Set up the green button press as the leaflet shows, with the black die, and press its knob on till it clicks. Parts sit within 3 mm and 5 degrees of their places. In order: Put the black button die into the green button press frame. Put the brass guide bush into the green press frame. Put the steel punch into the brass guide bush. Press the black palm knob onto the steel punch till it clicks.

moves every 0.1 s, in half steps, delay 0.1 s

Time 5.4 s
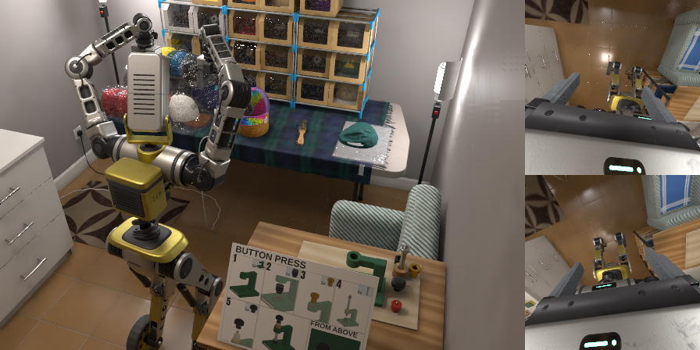C535 R458694660500600500589500455110e481667598 L391696698500600500589500455110e332674669

R504502502 B540499463
B547498456
L503500500 B554498450
L504500502 B559497445
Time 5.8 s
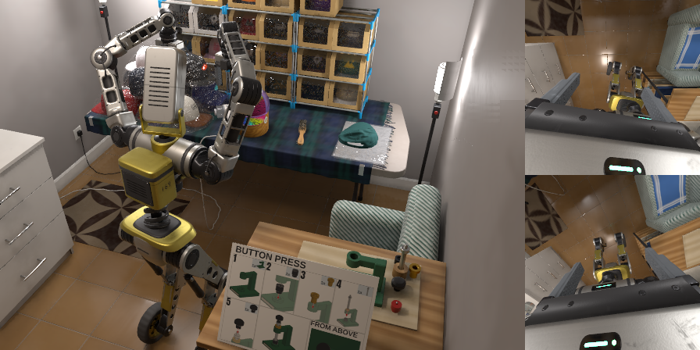C535 R475694669500600500583500444110e489667603 L413696715500600500583500444110e349674691

B562496441
B565496439
B567496438
B567496437
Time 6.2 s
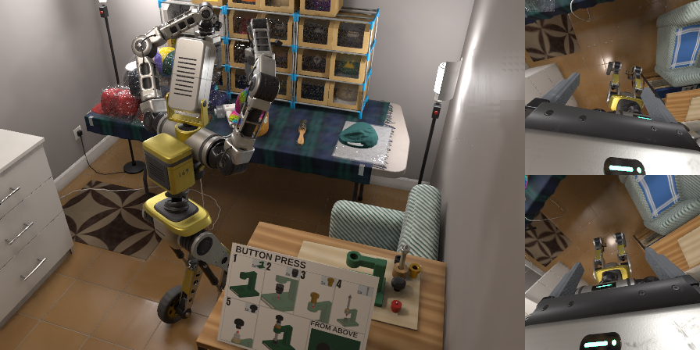C535 R502694679500600500571500430110e503667611 L450696735500600500571500430110e382674722

B565496438
B562497441
B558497445
B553497450
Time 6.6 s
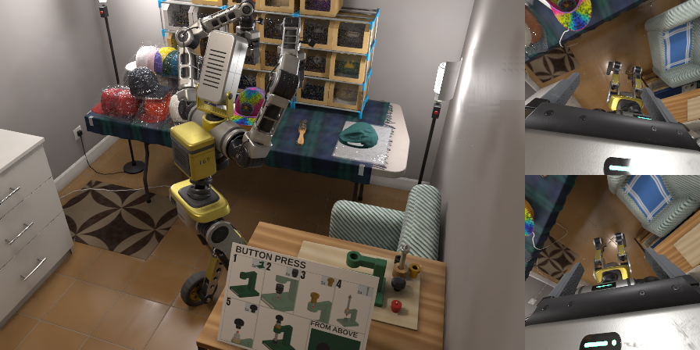C535 R531694683500600500557500418110e519667616 L490697748500600500557500418110e421674748

L499500499 B546498456
B539499463
B531499470
R497498500 B522499479
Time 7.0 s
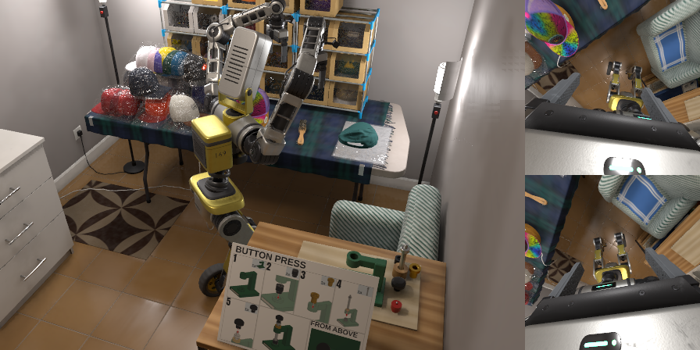C535 R551694682500600500546500411110e532667618 L519697752500600500546500411110e453674762

B513500488
L494498500
hold
hold
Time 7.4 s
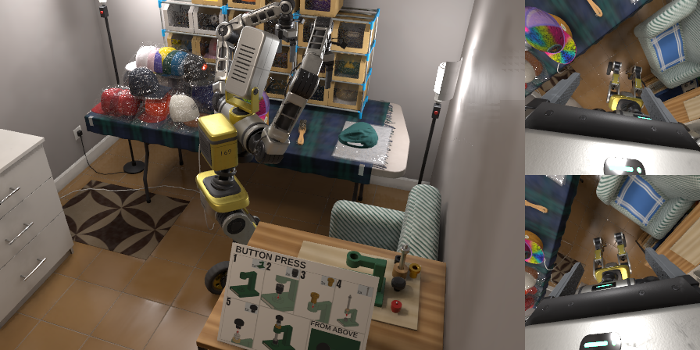C535 R556694681500600500543500410110e535667618 L526697753500600500543500410110e463674766

hold
hold
hold
R499500501
hold
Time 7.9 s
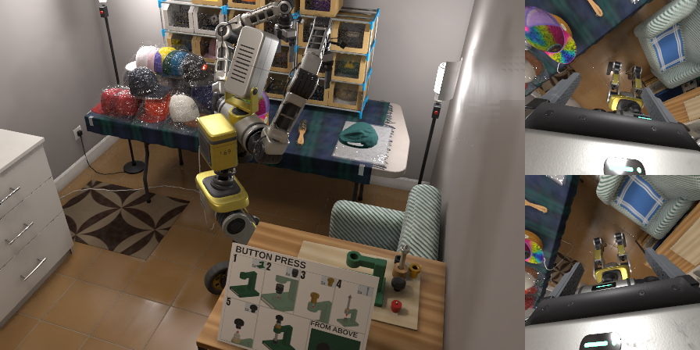C535 R556694681500600500543500410110e535667618 L525696753500600500543500410110e462674766

hold
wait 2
B500500497
B500500493
B501500488
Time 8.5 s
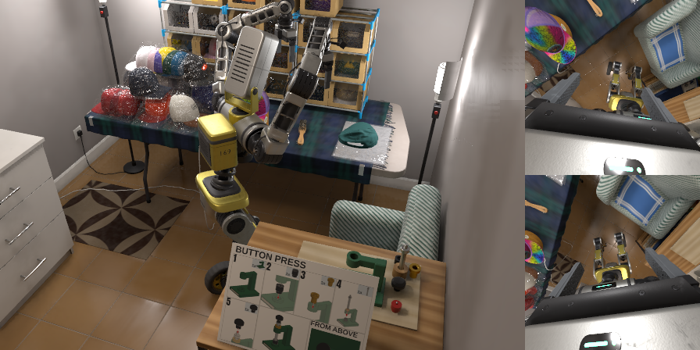C535 R556694681500600500542500409110e535667618 L526696752500600500542500409110e463674766

B501500484
B501500480
B501500476
B502500471
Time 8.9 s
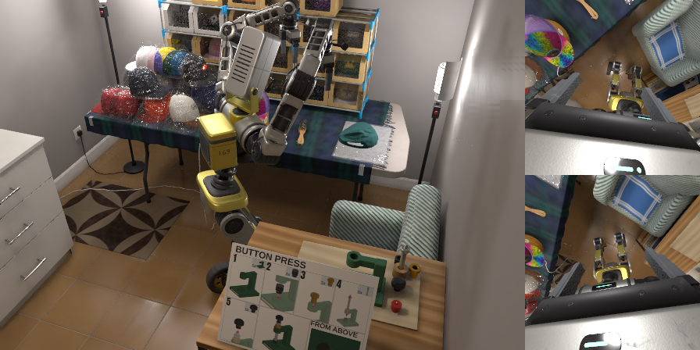C535 R557694677500600500537500407110e533667615 L531696749500600500537500407110e468674766

L501500499 B502500467
R501500499 B502500463
B502500459
B502500456
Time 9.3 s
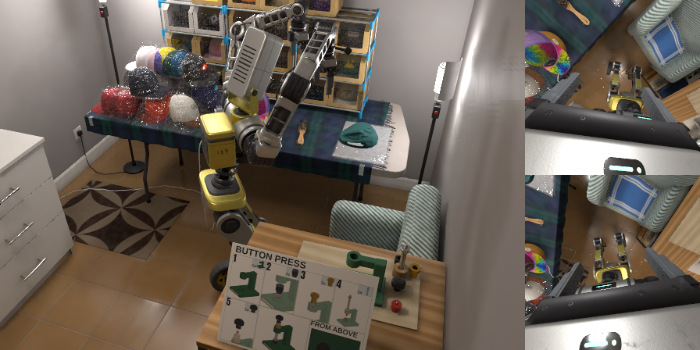C535 R558694668500600500527500404110e528667609 L540696743500600500527500404110e479674766

B503500452
B503500448
B503500445
B503499442
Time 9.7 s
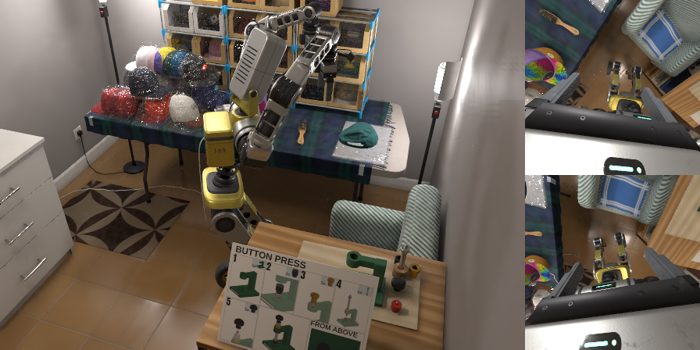C535 R558694655500600500512500401110e520667602 L552697732500600500512500401110e494674764

R499500499 B504499438
L501500499 B504500435
B504500433
B504500430
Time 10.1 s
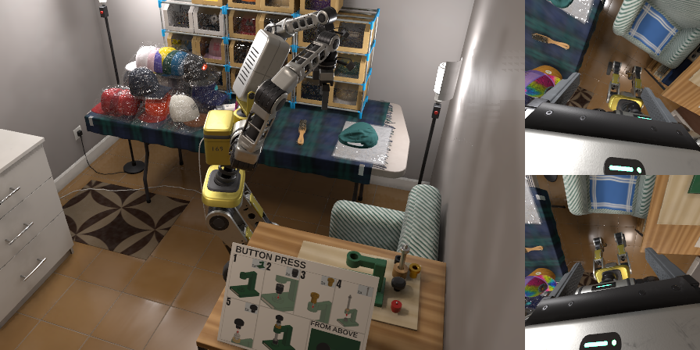C535 R556694638500600500492500400110e508667594 L565696715500600500492500400110e514674759

B504500428
B504500425
B504499423
B504499422
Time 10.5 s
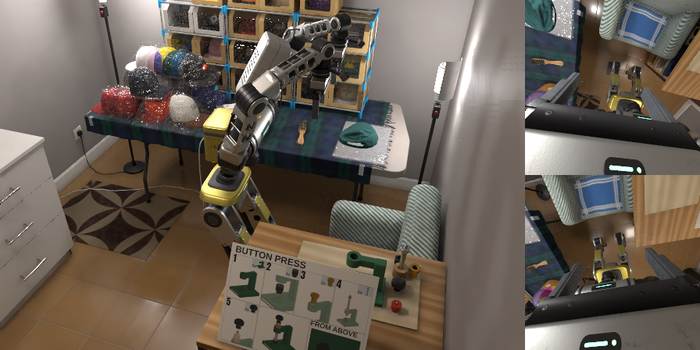C535 R549694621500600500470500405110e493667588 L575696694500600500470500405110e535674748

B504500420
B504500419
B505500418
B505500416
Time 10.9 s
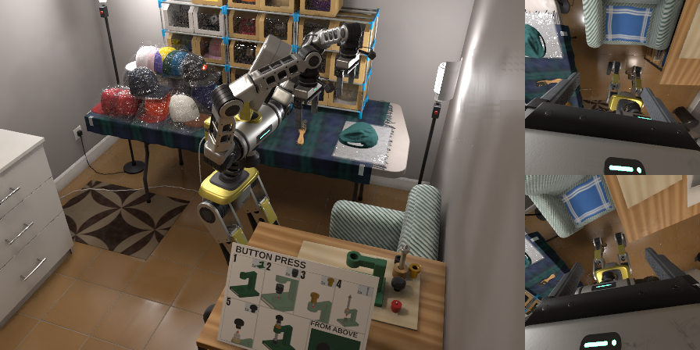C535 R536694604500600500447500415110e474667586 L580696668500600500447500415110e555674730

B505500415
B505499415
B505499415
L499500499 B504500415
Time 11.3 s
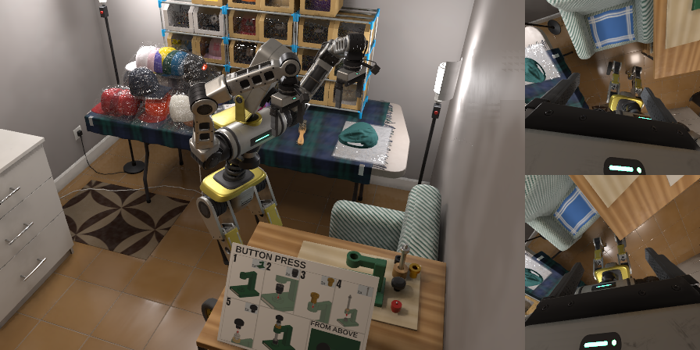C535 R520694589500600500427500432110e455667589 L579696640500600500427500432110e570674707

B504500416
B505500416
B505499416
B505499417
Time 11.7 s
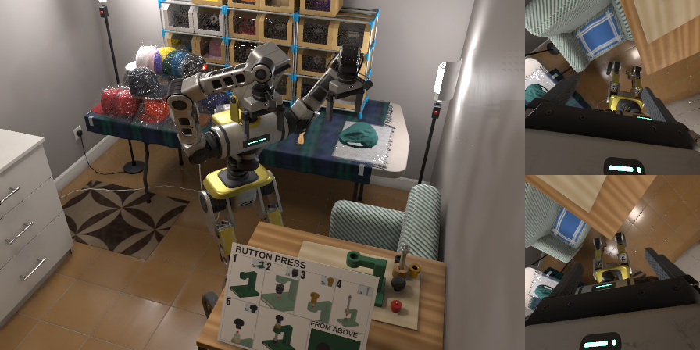C535 R500694580500600500412500453110e437667597 L570696613500600500412500453110e579674680

B504500418
B504500420
B504500421
B505500423
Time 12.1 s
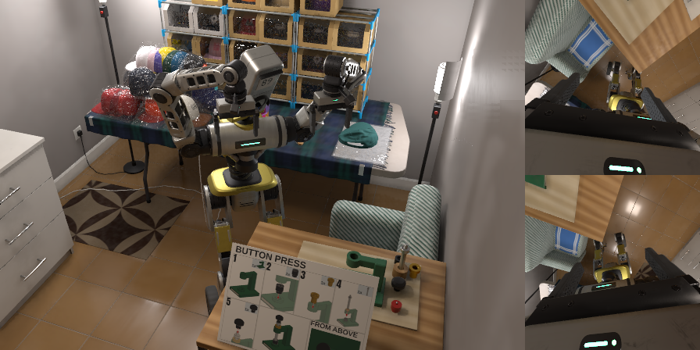C535 R479694577500600500403500477110e422667608 L555696591500600500403500477110e581674653

L500500500 B505500425
B504499427
B504499429
B504500432
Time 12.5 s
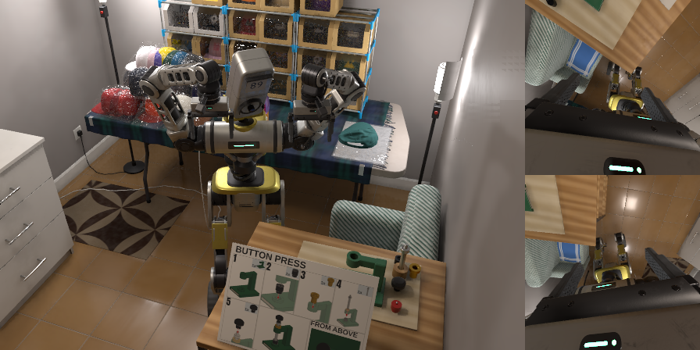C535 R459694578500600500400500500110e412667622 L537697574500600500400500500110e576674628

B503500434
B503500437
B503500440
B503500444
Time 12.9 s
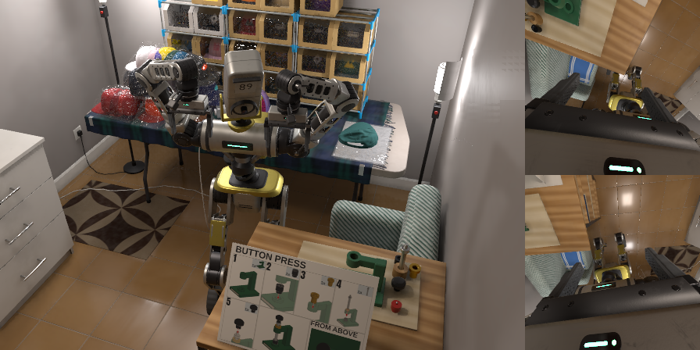C535 R443694583500600500402500520110e405667636 L518696564500600500402500520110e568674608

B503500447
B503500451
B503500454
B503500458
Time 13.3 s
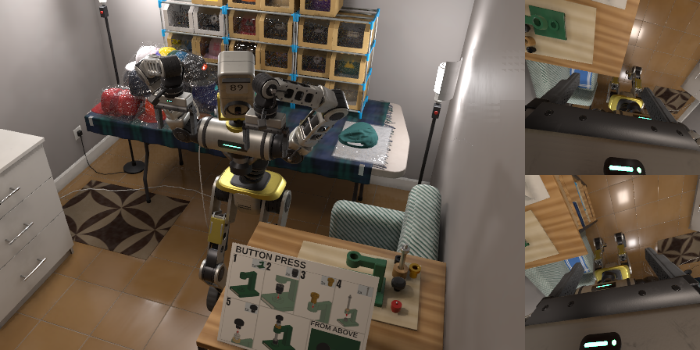C535 R431694589500600500407500536110e402667648 L502696558500600500407500536110e558674594

R501500499 L503500500 B502500462
B502500466
B502500470
B501500474
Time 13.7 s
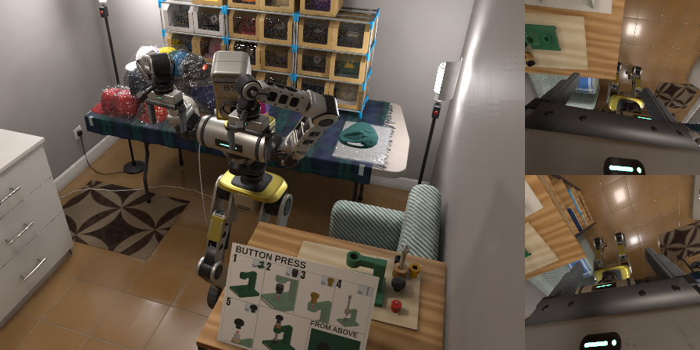C535 R424694594500600500411500546110e401667656 L491696556500600500411500546110e550674584

B501499478
B501500483
B501500487
R501500499 B500500491
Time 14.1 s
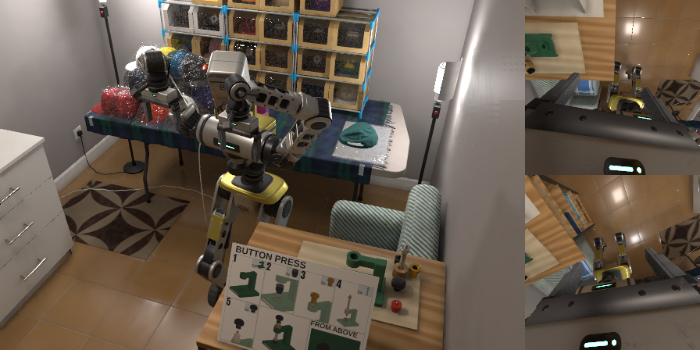C535 R419694598500600500414500552110e401667661 L484696555500600500414500552110e544674579

hold
hold
hold
hold
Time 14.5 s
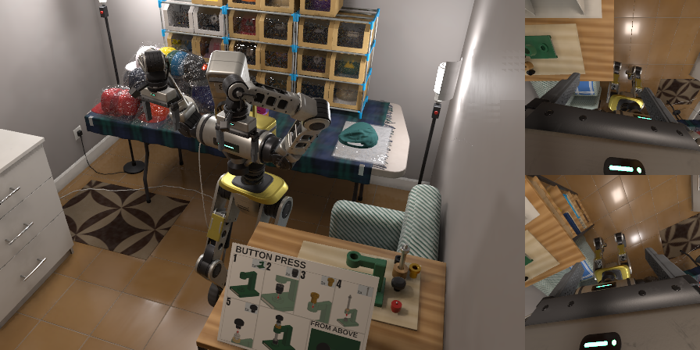C535 R419694598500600500415500553110e401667663 L483696555500600500415500553110e543674578

hold
L503502500500498500460
L524512500504484499460
L550524498507466496460
L572534499512450495466
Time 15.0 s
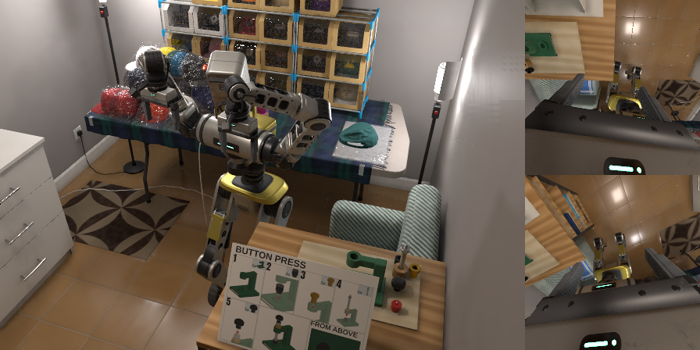C535 R419694598500600500415500553110e401667663 L485698555501600501412500548081e545675578

L586542500516438496500
L591544499517434498500
L591544499517434498500
L591544499517434501500e575548523
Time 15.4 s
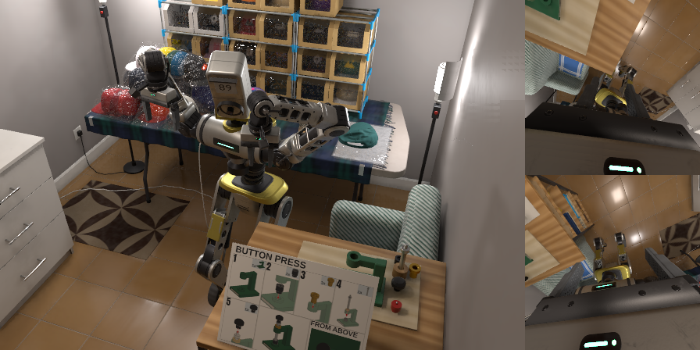C535 R419694598500600500415500553110e401667663 L503706555500599512400499506047e560682580

L588544498515434502500e575550535
L588544498515436505500e571556536
L587544497514436506500e566560540
L584542494512436508500e562564544
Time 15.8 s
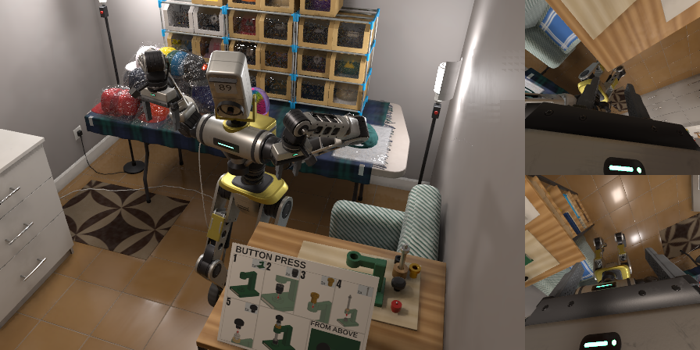C535 R419694598500600500415500553110e401667663 L523717554488597522410499456047e577694586

L581542494511436509500e553564546
L581542494511438509500e543554556
L580540492509440510500e527518578
L583540490506438513500e517498590
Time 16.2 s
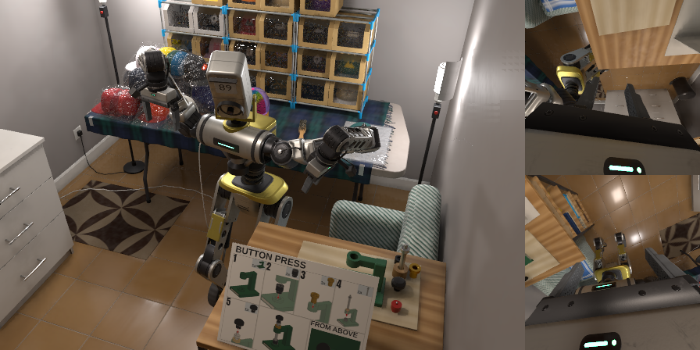C535 R419694598500600500415500553110e401667663 L541726553470593522441500419047e589708597

L588540490505436514500e511502587
L590542489504434513500e509512575
L588544487502434514500e510526567
L590544486499434514500e507528561
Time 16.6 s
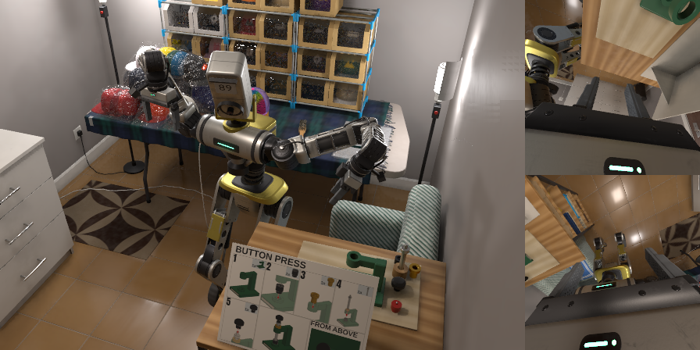C535 R419694598500600500415500553110e401667663 L559736551452587506487500401047e592710615

L593544486497434514500e504532555
L593542486495436515500e505542550
L594542485494436514500e505556544
L596544483492434512500e505568538
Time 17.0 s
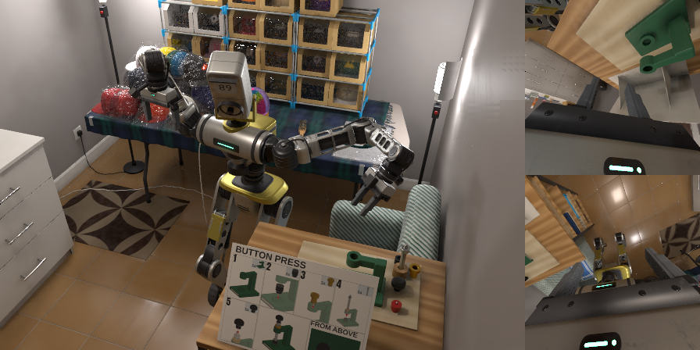C535 R419694598500600500415500553110e402667663 L580745547445580478537500407047e594718628

L596544483491434511500e500560538
L593546486490436509500e494544541
L591548487488440508500
L581552488487446506500
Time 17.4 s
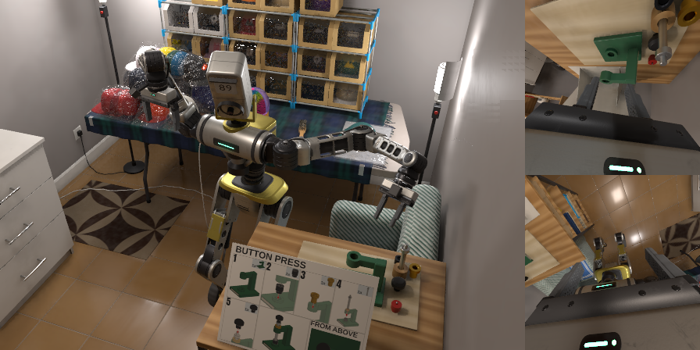C535 R419694598500600500415500553110e401667663 L601756544456573447577501437047e594731636

L568560492490454504500
L548566494493468501500
L529570496494482500500e497524508
L514570498497492500500
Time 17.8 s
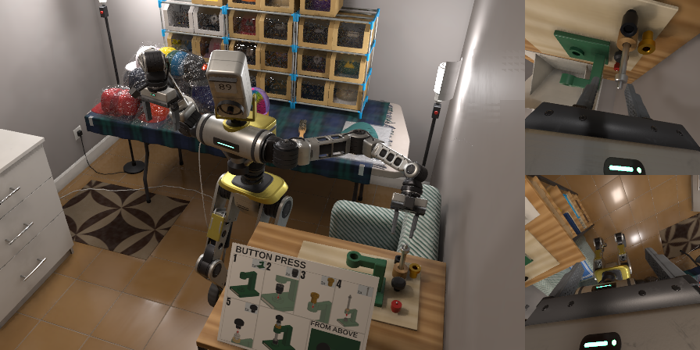C535 R419694598500600500415500553110e401666663 L616769542474567430594501466047e592739642

L506568500
L500558500
L500546500
L500526500
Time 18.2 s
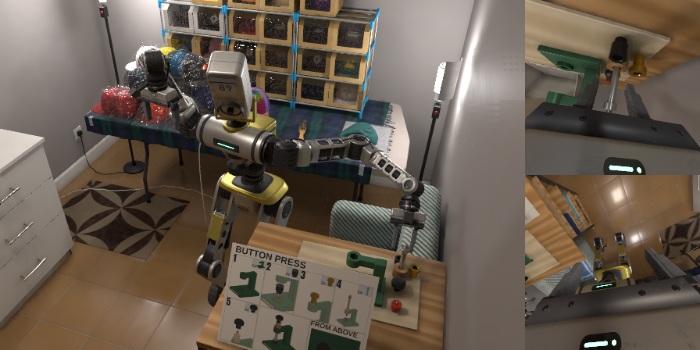C535 R419694598500600500415500553110e402667663 L618785542477566428595500470047e592746642

hold
L499500501
hold
L500500500
